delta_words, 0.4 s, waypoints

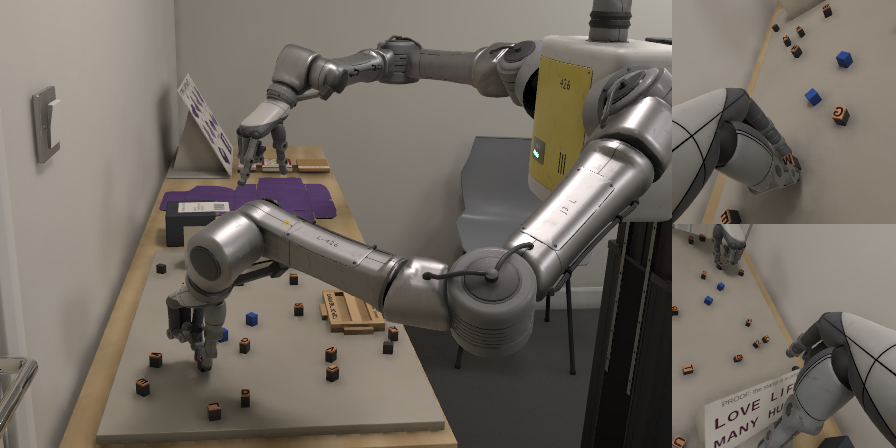R -134 369 1466, 0 100 0, -68 0 -73, 71, tips 9 -10 133, 16 107 136, 6 47 80, -11 43 71. L -185 538 1017, 0 100 0, 57 0 -82, 4, tips 16 -36 135, 17 -65 136, 7 -47 80, -11 -44 71. Base. Camera 577, 1 31 95, 100 -3 0

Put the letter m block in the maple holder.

R left 1 open 1t500500500i500505498m500500501r500500500 L right 2 up 15 away 2 ccw 1 close 4t500495498i500505498m500500495r500500495 B501500500
